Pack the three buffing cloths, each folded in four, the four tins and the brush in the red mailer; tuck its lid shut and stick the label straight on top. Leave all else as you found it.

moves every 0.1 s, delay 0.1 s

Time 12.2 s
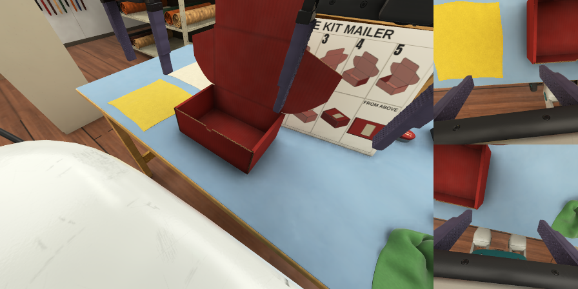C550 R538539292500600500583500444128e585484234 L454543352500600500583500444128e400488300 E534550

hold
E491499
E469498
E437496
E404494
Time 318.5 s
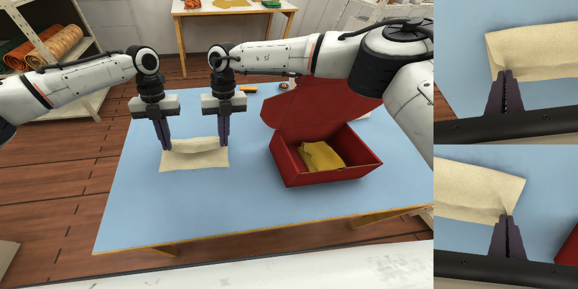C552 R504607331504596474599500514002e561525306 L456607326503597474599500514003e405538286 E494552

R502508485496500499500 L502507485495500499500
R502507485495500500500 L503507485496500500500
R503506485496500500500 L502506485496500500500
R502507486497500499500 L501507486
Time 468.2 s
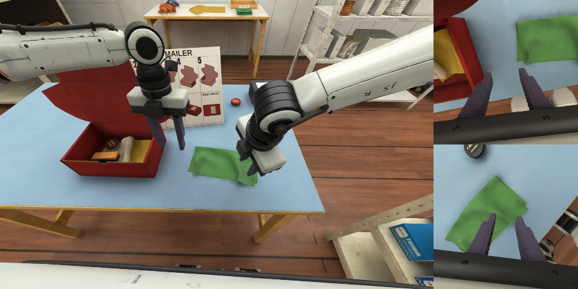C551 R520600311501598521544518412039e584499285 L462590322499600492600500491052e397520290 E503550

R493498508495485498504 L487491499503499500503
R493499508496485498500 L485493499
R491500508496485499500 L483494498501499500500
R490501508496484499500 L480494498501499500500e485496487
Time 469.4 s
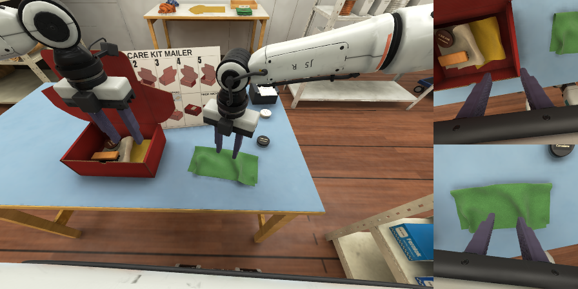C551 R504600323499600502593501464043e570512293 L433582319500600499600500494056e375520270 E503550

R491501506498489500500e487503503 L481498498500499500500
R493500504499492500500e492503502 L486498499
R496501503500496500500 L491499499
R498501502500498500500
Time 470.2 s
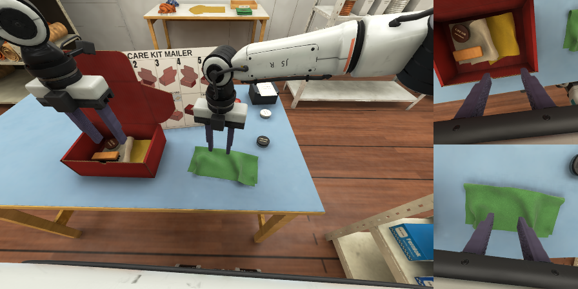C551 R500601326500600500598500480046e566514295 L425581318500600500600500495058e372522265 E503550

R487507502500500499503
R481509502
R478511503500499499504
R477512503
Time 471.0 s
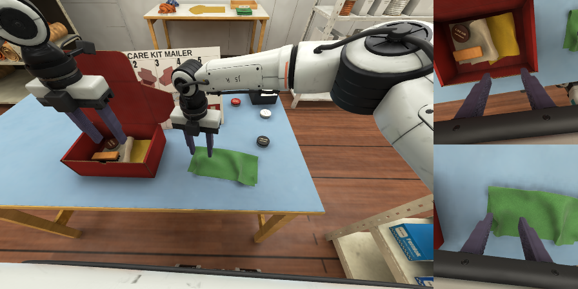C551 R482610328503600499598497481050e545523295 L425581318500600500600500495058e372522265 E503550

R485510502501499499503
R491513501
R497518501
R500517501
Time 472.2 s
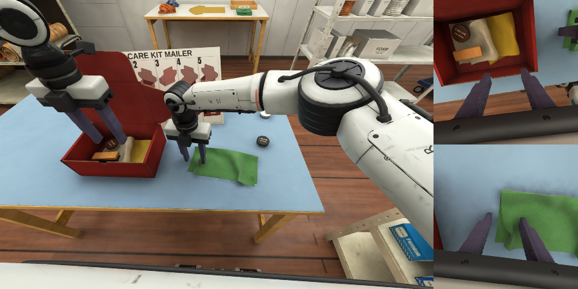C551 R478621329503600500598497481053e539531295 L425581318500600500600500495058e372522265 E503550

hold
R501504499500500500496
R502504499
R503504499500500500496
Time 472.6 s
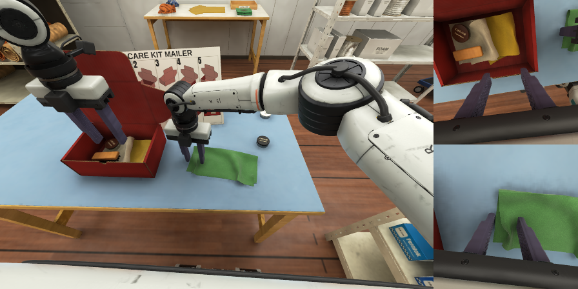C551 R478621329503600500598497482043e539530295 L425581318500600500600500495058e372522265 E503550

R503504499
R503504499499500500497
R504504499
R503504499500500500496
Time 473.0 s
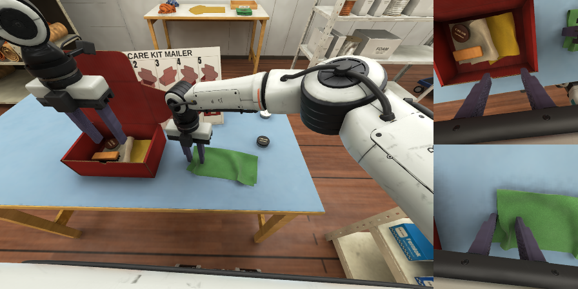C551 R479621329503600499598497482036e540530295 L425581318500600500600500495058e372522265 E503550

R504504499
R503504499500500500496
R504504499
R503504499499500500496
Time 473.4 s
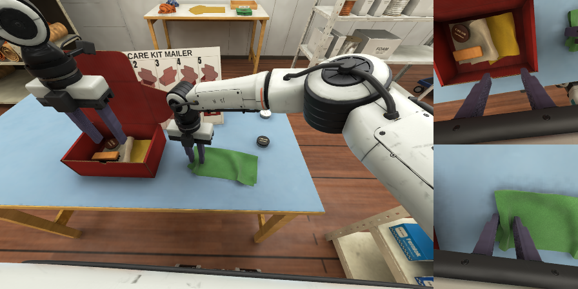C551 R480620328503600500598497482028e541530295 L425581318500600500600500495058e372522265 E503550

R503504499
R503504499500501500496
R504504499
R503504499500500500496
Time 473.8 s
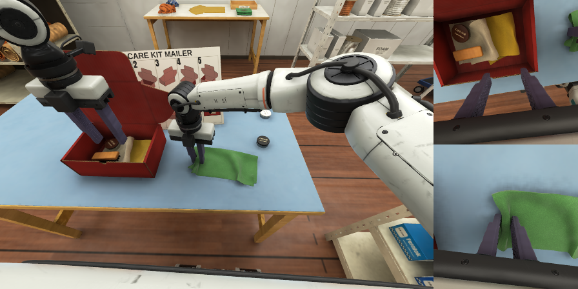C551 R481620328503600500598497481020e542529296 L425581318500600500600500495058e372522265 E503550

R504504499
R503504499499500500496
R504504499
R504504499500500500493
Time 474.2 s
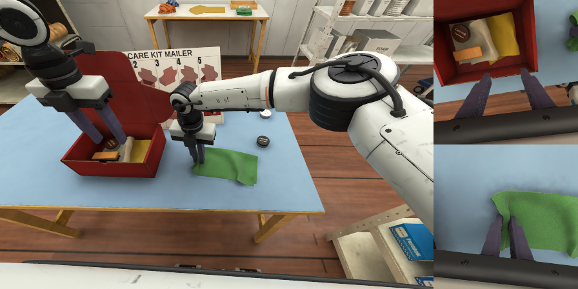C551 R482620328503600499598497481014e543529296 L425581318500600500600500495058e372522265 E503550

R504504499500500500493
R504503499500500500494
R505503499499500499494
R505502499499500499494
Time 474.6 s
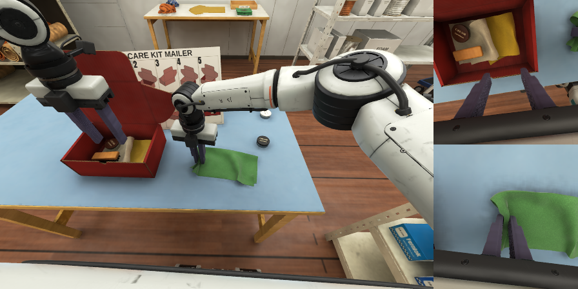C551 R483620328503600499598497481012e544529296 L425581318500600500600500495058e372522265 E503550

hold
R502501500500500500500
R502501500
hold
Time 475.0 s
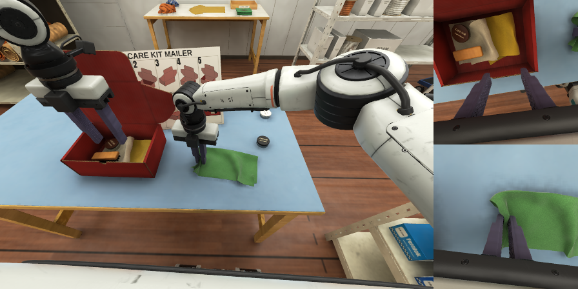C551 R484620327503600499598497481009e545529296 L425581318500600500600500495058e372522265 E503550

R501502500500500500495
R501501500500500500495
hold
hold
R502497500500500501500
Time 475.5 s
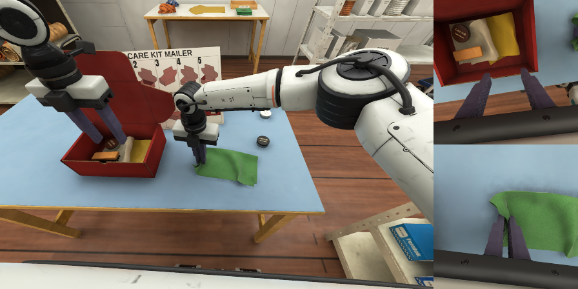C551 R484620327503600499598497481009e545529296 L425581318500600500600500495058e372522265 E503550

R504492499501500503500e512489501
R505486499501500506500
R507482499501500509500
R508482498501500509500
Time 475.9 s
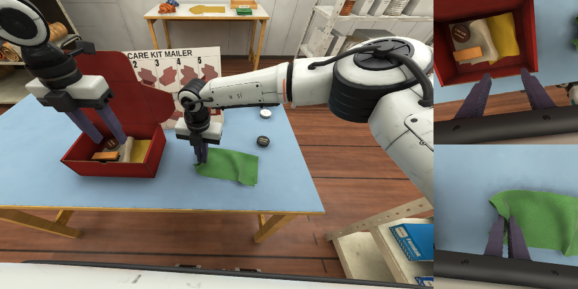C551 R486616327497600501598504481008e554523297 L425581318500600500600500495058e372522265 E503550

R508485498502500509500
R509487498501500508500
R511489498501500508500
R512490497501500508500
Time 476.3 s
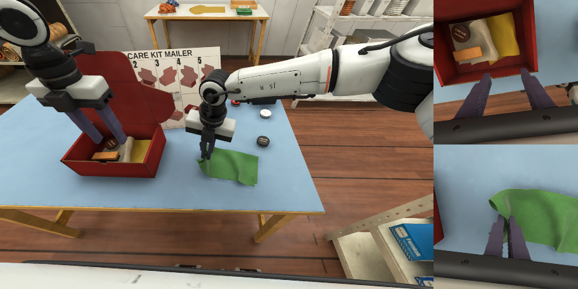C551 R490610326484599503597517482008e568520296 L425581318500600500600500495058e372522265 E503550

R513491497501500509500
R513492498501500509500
R514494498501500508500
R514496497501500508500
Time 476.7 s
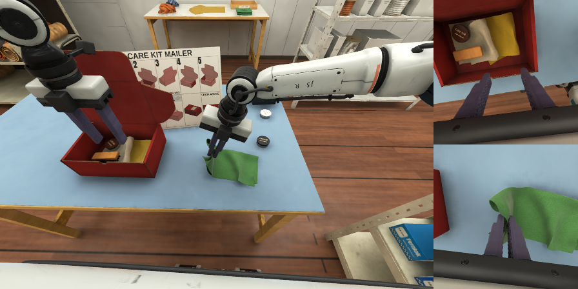C551 R495606325471595506594530482008e583520292 L425581318500600500600500495058e372522265 E503550

R514497497501500508500
R514497497502500508500
R514497497502500508500
R515497497501500508500
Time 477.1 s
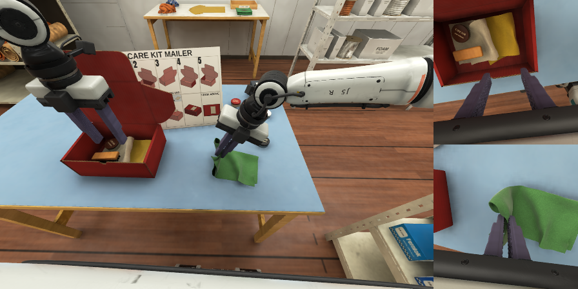C551 R501604324459591508589542483008e596523287 L425581318500600500600500495058e372522265 E503550

R515498497501500508500
R515499497501500508500e527508482
R515499497501500509500e524508482
R515500497502500509500e525512480
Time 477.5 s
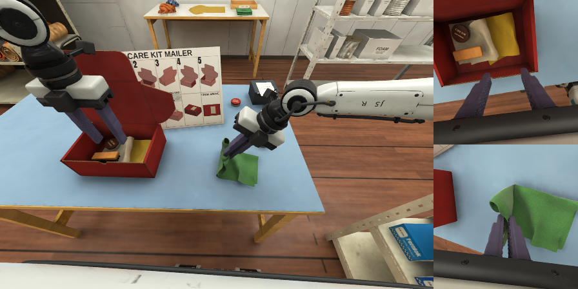C551 R508603323448585510583553484008e608526279 L425581318500600500600500495058e372522265 E503550

R514501498502500509500e523515480
R514503497502500510500e523517478
R514504497501500510500e520518478
R514505497502500510500e517516479
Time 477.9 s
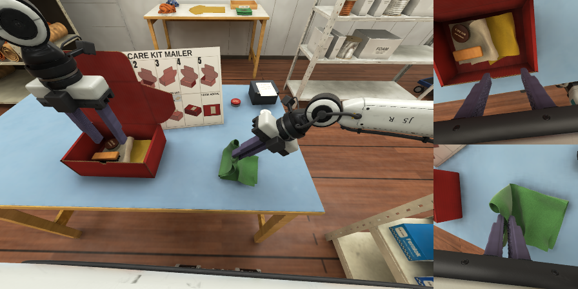C551 R515604321436576512575565486009e618534270 L425581318500600499600500495058e372522265 E503550

R512507498502500509500e515516480
R511509498502500509500
R510511498501500508500
R509514498501500508500
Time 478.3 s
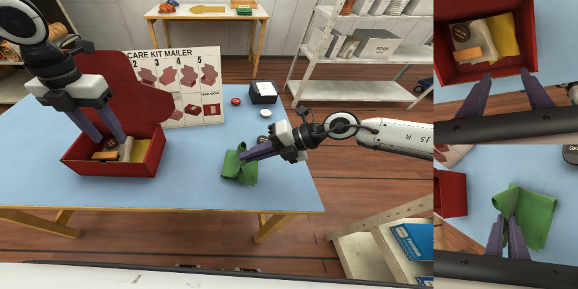C551 R520607320426566514565575487009e623541262 L425580318500600500600500495058e372521265 E503550

R509516499502500508500
R507515499502500506500
R505511499501500504500
hold
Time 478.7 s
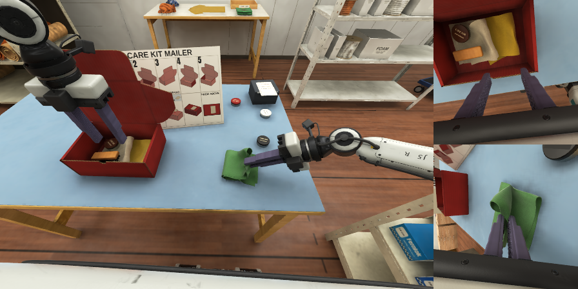C551 R523613320420558515557581489009e624548257 L425580318500600500600500495058e372521265 E503550

R501502500
hold
hold
hold
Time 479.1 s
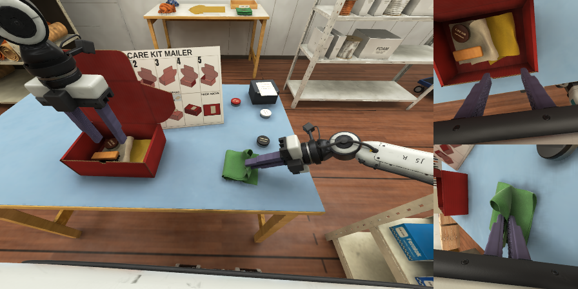C551 R524614320420557515556582489009e625549257 L425580318500600500600500495058e372521265 E503550

R498498500500500500511
R497495500500500500529
R495493501
R494492501500500500530
R494492501
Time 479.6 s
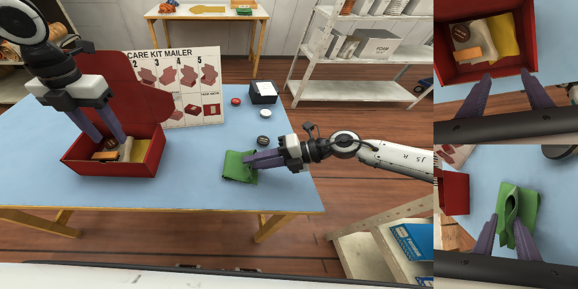C551 R522612320420557515557582489048e624547258 L425580318500600500600500495058e372521265 E503550

R495492501
R497495501
R498498500
hold
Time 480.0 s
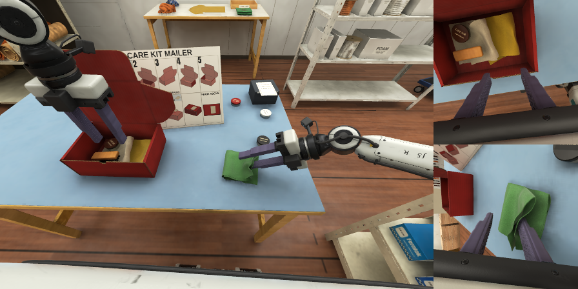C551 R520609320420558515557582489050e624547259 L425580318500600500600500495058e372521265 E503550

hold
hold
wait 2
R502500500499500498504
R504500499499500495507
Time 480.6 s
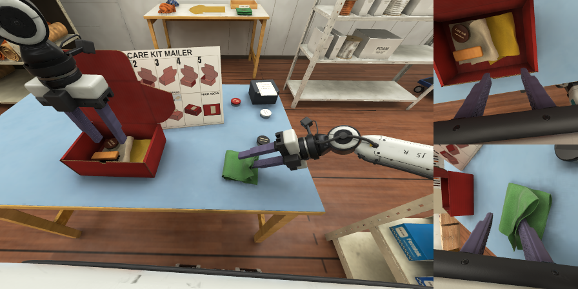C551 R521609320420558515557581489050e624546259 L425580318500600500600500495058e372521265 E503550

R506500499499500491500
R509501498497500488505
R510501498497500485500e495476512
R511501498497500483504e492474515
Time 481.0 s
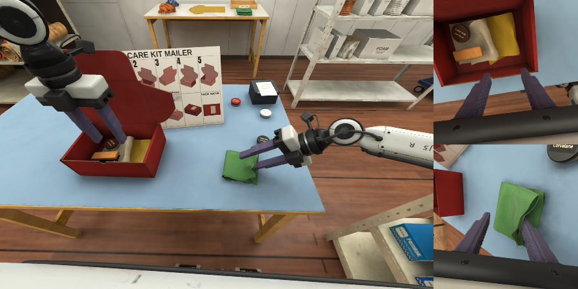C551 R524610320431572513570570486060e623539262 L425581318500600500600500495058e372521265 E503550

R511501498496500482500
R510502498496500482500
R508502499497500484500
R505502499497500485500
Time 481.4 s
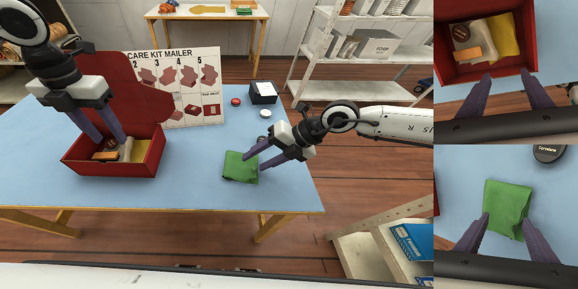C551 R528610319452587509586549483064e618530269 L425581318500600499600500495058e372522265 E503550

R503504499497500484500
R502505500497500483503
R501505500496500483500
R501505500497500484500e469485523
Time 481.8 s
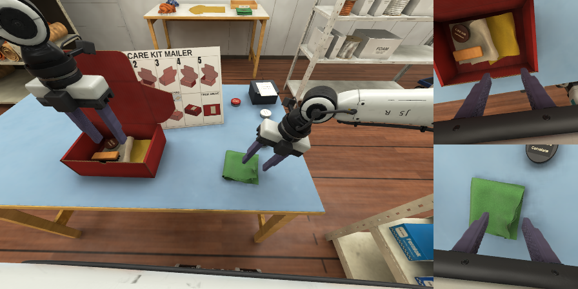C551 R529612319475597505595525481066e608524279 L425581318500600500600500495058e372522265 E503550

R500505500497500486500
R500505500498500488500
R501505499498500491500
R502504499499499494500
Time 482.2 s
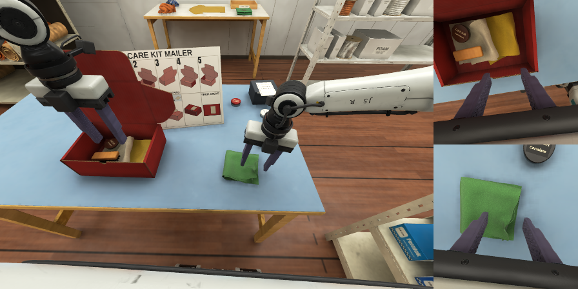C551 R530614319493600501598507481067e597520286 L425581318500600500600500495058e372521265 E503550

R505504499499499496500
R508503499500500497500
R510503498500500498500
R511503497500500498500
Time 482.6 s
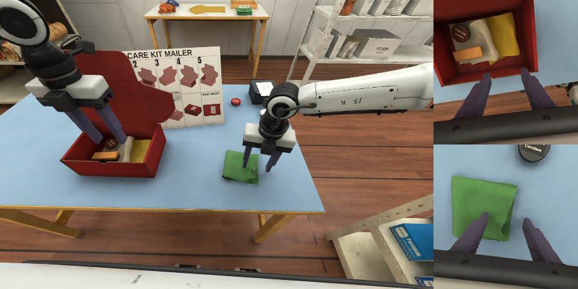C551 R533616318498600501598502481067e596520286 L425581318500600500600500495058e372521265 E503550

R512503497
R512503498499500499500
R510503498
R507504498
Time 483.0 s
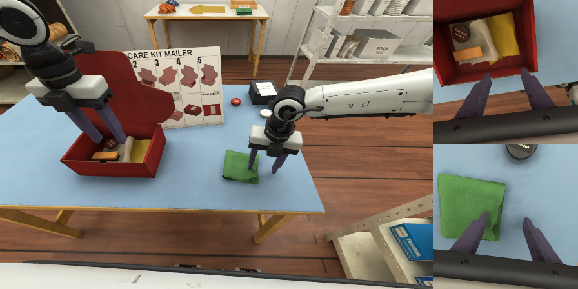C551 R538617317500600500598500481067e599520285 L425581318500600500600500495058e372522265 E503550

R504504499
R503503499
R502502500
hold
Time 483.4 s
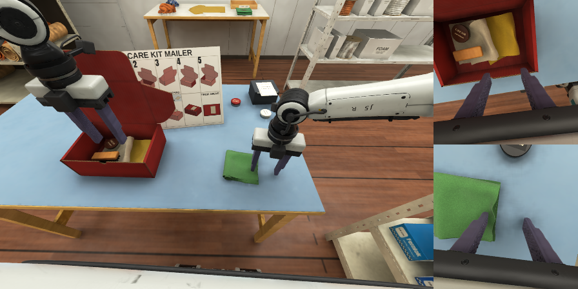C551 R539618317500600500598500481067e600521284 L425581318500600500600500495058e372522265 E503550

hold
hold
R501495500 L509500500501501500500
R501490500500500500496 L519500500
R502484499 L531501500500501500500e514492518
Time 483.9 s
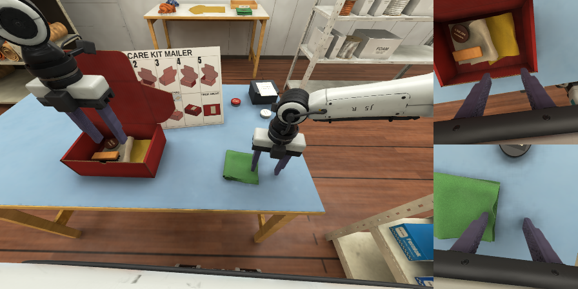C551 R539617317500600500598500481067e600520284 L428581318500600500600500495058e374521267 E503550

R503481499500500500494 L539501500500502500500e519490523
R504481500 L540501500500502500500e521492524
R504483500 L539502501500502500500e523493524
R507485501 L537505502500502500500
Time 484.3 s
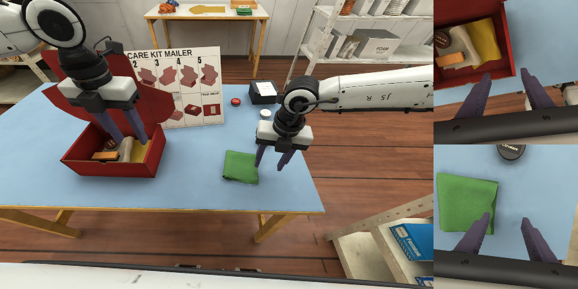C551 R541609317500600500598500481061e602516281 L444581318500600500600500492058e383517278 E503550

R511486501500501500500 L537508503500502499500
R514486502500502500500 L538511504500502499500
R517486504 L540513506500502499500
R520487505500502500500e510493489 L540516507500502500500
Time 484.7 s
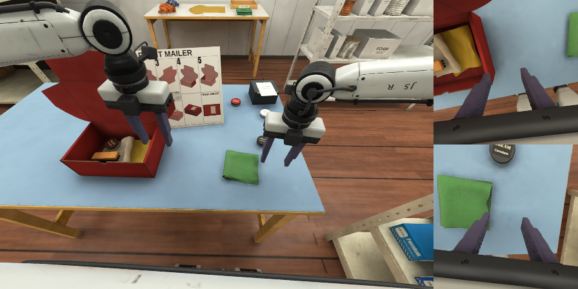C551 R546603317500600500598500480061e607514277 L460585320500600500599500489058e395518288 E503550

R522487505500502500500 L540518507500502500500
R523487505500502500500 L539519507501502499500
R523488505500502500500 L537519507501502499500e532506515
R522489505500503499500 L534519507501502499500e531507513
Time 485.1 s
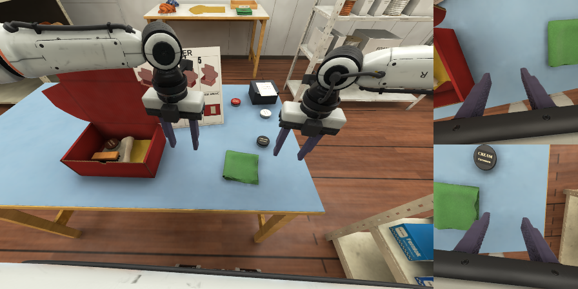C551 R555597320499600500597501477061e612513271 L478593323500600500599500486058e410520297 E503550

R520490505 L531518506500502500500e530508511
R518492504500502500500 L526515506
R515494503 L521512505501501499500
R511495503500501500500 L515509504501501499500
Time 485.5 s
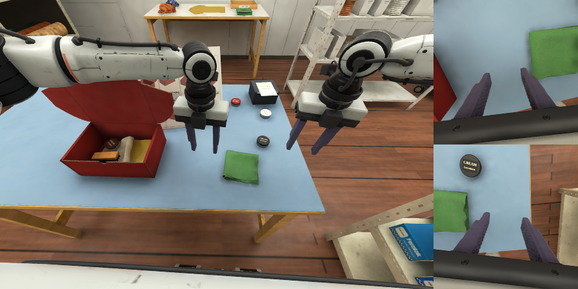C551 R564593322499600500596501474061e616512268 L490600325499600499599501484058e422524301 E503550

R506496502 L509506502
R503498501 L504503501
hold
hold
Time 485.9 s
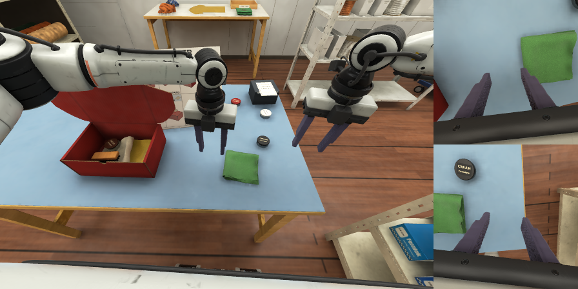C551 R566592322500600500596500473061e616512267 L494603326500600500599500483058e424525301 E503550

hold
L506503499500500499500
L512506498500500498500
L517509497500500497500
L519510496499499497500
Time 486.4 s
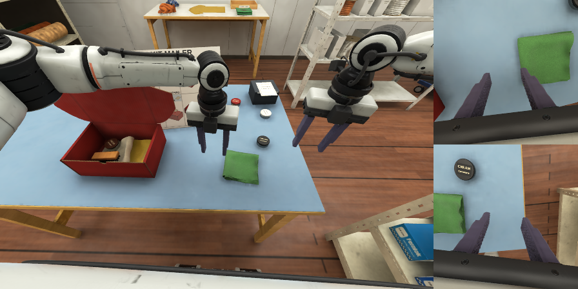C551 R566592322500600500596500473061e616512267 L497604326502600500599498483058e426527302 E503550

L520511495499499497500
L520511496500499497500
L517509496500500497500
L513508498500500498500e509504501
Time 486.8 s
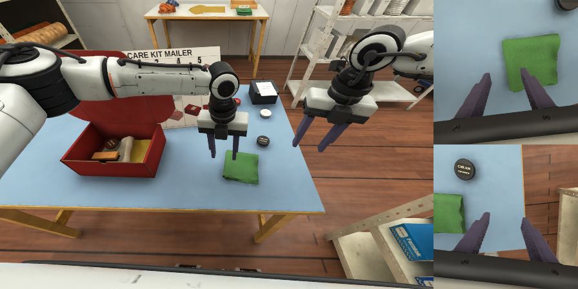C551 R566592322500600500596500473061e616512267 L506609324506600499599494484058e431531303 E503550

L508514499e505504500
L503519499500500499500
R500500500 L500517500
L499512501
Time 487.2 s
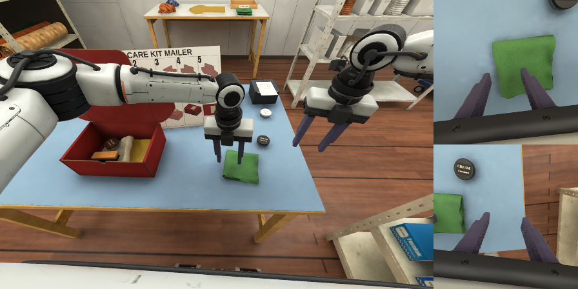C551 R566591322500600500596500473061e616512267 L509615323508600499598492484058e433533303 E503550

L500510500
L500508500
L500506500
L500504500
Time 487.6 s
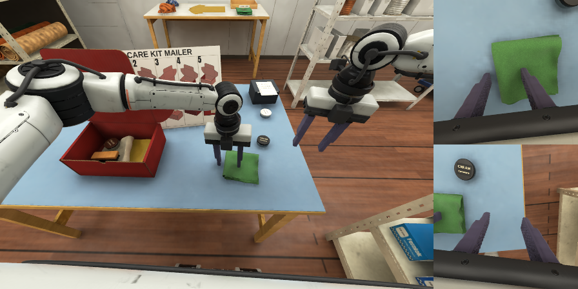C551 R566591322500600500596500473061e616512267 L509619323508600499598492484058e433535303 E503550

L500503500
L500502500500500500496
hold
L500502500500500500492
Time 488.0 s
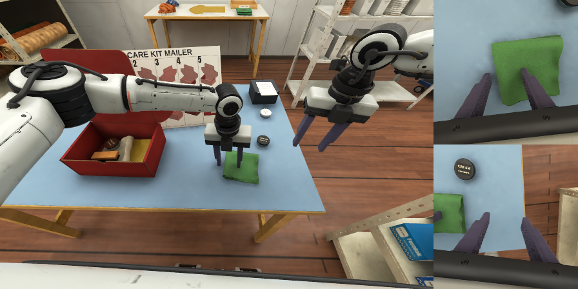C551 R566591322500600500596500473061e616512267 L509619324508600499598492484058e434535303 E503550

L501502500
L503502499500500499493
L504502499
L504502499500500499496
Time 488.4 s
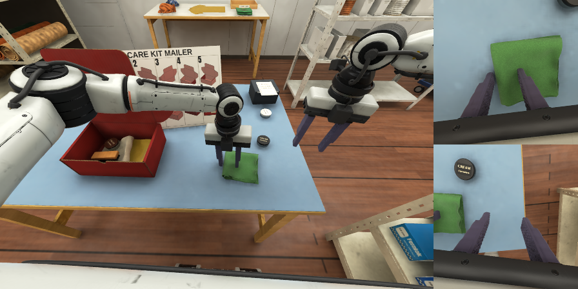C551 R566591322500600500596500473061e616512267 L509619324507600499599493485047e434535303 E503550

L505502498
L505502498499500499495
hold
L504501499500500499496
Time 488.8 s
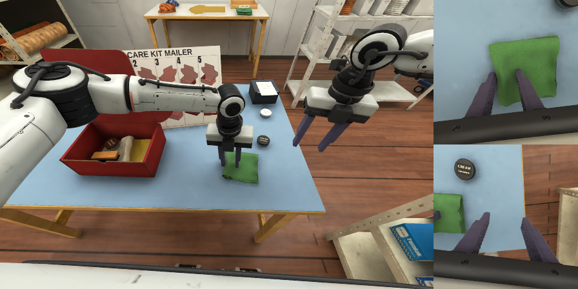C551 R566591322500600500596500473061e616512267 L510620323507600499599493485038e435535303 E503550

L504501499
L503501499500500500496
L503501499
L502502499500500500496
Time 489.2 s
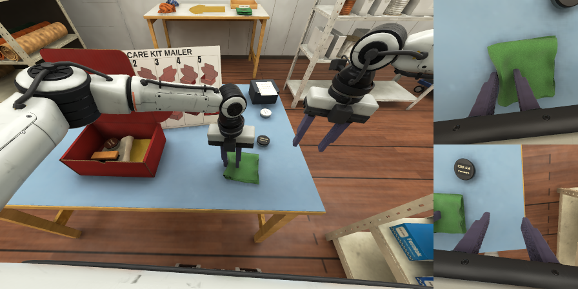C551 R566591322500600500596500473061e616512267 L511620323508600499599492485031e436536303 E503550

L502501499
L502501499500500500496
L503502499
L502502500499500500496
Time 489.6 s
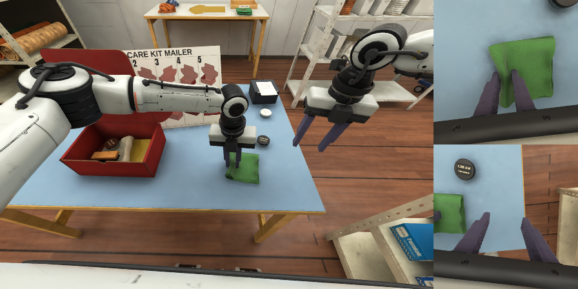C551 R566591322500600500596500473061e616512267 L512619323508600499598492485023e437536303 E503550

L502502500
L502502499500500500495
L503502499
L503502499500500500492
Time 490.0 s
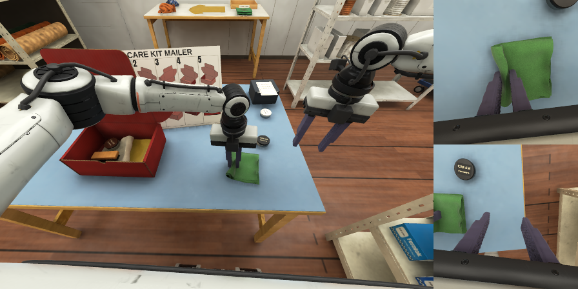C551 R566591322500600500596500473061e616512267 L513619323508600499598492485016e438536303 E503550

L503501499500500500492
L503501499
L503501499
L503501499
